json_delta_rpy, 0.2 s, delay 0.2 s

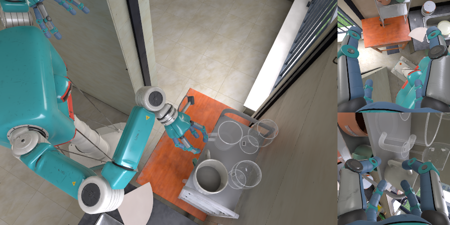R 553 -412 1393, 50 -59 -63, -27 -80 54, 51, tips 0 -37 123, 28 0 124, 0 28 124, -28 0 124. L 273 -24 1596, 37 -46 -81, -25 -89 39, 126, tips 0 73 123, 73 0 123, 0 -73 123, -73 0 123. Camera 421 -579 2153, 9 35 -93, 96 -27 -1

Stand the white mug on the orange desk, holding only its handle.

{"right": {"position": {"x": 1.1, "y": -1.6, "z": -1.4}, "rotation": {"roll": 0.5, "pitch": 0.3, "yaw": -0.9}, "grip": 0.18, "thumb": {"thumb_x": 0.0, "thumb_y": 4.6, "thumb_z": -4.0}, "index": {"index_x": -15.8, "index_y": 0.0, "index_z": -7.0}, "middle": {"middle_x": 0.0, "middle_y": -16.1, "middle_z": -7.0}, "ring": {"ring_x": 16.1, "ring_y": 0.0, "ring_z": -7.0}}}
